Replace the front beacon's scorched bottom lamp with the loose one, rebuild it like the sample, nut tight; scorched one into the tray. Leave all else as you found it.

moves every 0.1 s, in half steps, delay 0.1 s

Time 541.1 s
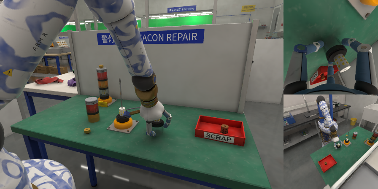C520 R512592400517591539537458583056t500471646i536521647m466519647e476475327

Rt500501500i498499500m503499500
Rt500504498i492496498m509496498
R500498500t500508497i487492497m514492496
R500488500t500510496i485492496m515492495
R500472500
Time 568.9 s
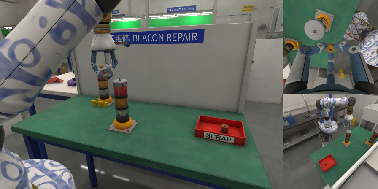C520 R468536409499600500448500414021t500481646i516509646m484509646e484483330

R542478538499462497500
R537492540499466497500
R527506538500470500500
R515518524500480500500
R505520509501490498500
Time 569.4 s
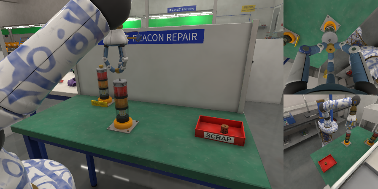C520 R476534418499600499473499404021t500481646i516509646m484509646e484489339

R500512500
hold
hold
hold
hold
R500502500502490501500
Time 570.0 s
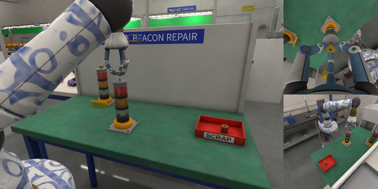C520 R476537419500600500476500403021t500481646i516509646m484509646e485490340

R500506500500482500500
R501508498500476500500
R500510500500476500500
R501510498500484500500m512491493
R500510500e508512501
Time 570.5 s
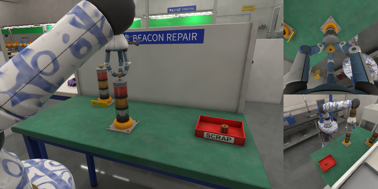C520 R476539419500600500492500400021t500481646i516509646m484509646e486491339

R500510500
R500510500
hold
hold
hold
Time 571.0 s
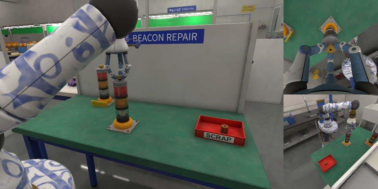C520 R476541418500600500493500400021t500481646i516509646m484509646e487493339

R500500500500540500500t500512495i487491493m515490492
R500500500500582500500i486491492m516490491
R500500500500604500500
R502500501500612500500e482476496
R502500501500616500500
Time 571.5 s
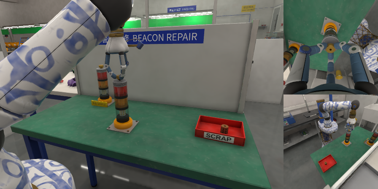C520 R476541418500600500440500420020t500481646i516509646m484509646e485489338

R502500501500614500500
R500500500501614498500
R502500501501616498500e475476498
R502500501500614500500
R502502501500612500500
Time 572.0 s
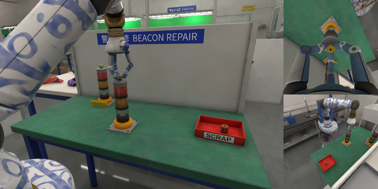C520 R476541419500600500401500512020t500481646i516509646m485509646e478482337

R500500500500616500500
R501500498500614500500e475482502
R501500498500612500500
R500500500500614500500
R500500500500614500500i485492492m514488491
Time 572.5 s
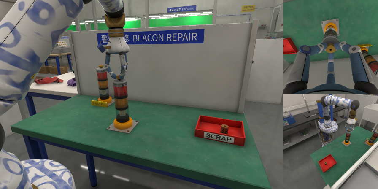C520 R476541419500600500470500595020t500481646i516509646m485509646e470476338

R500500500500614500500e476486505
R500500500500614500500
R500500500500614500500
R500500500499614497500
R500500500501614498500e481490504
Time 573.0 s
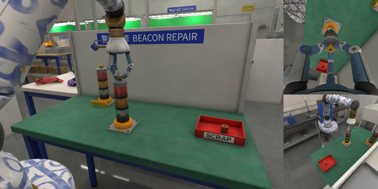C520 R476541419500600500567500574020t500481646i516509646m484509646e462472339

R500500500501614498500
R500500500500616500500
R500500500500614500500
R500500500501614498500
R500500500501614498500
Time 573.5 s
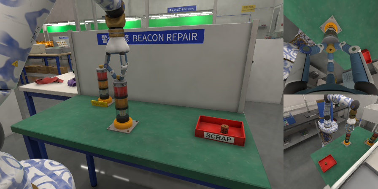C520 R476541419500600500600500491020t500481646i516509646m484508646e458471340

R499500502501614498500e487496505
R499500502501614498500
R499500502501614498500
R499500502500614500500
R499500502500610500500
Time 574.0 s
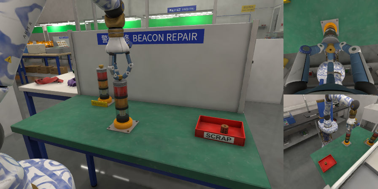C520 R476541419500600500543500410020t500481646i515509646m484509646e454469341

R499500502501584498500
R499500502501556498500
R501502503498542499500
R502504501498538499500e462500520
R500504500498538499500t500512494i486491493m516490491e429500532
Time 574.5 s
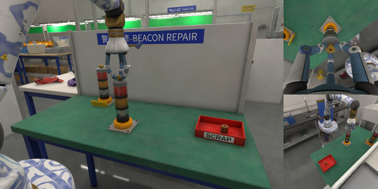C520 R476541419500600500481500402020t500482646i515509646m484509646e450469343

R500502500500540500500e414506541
R502500501500540500500e413516547
R502500501499540497500e411526552
R502500501499540497500e415538558
R503498499499542497500e417552564
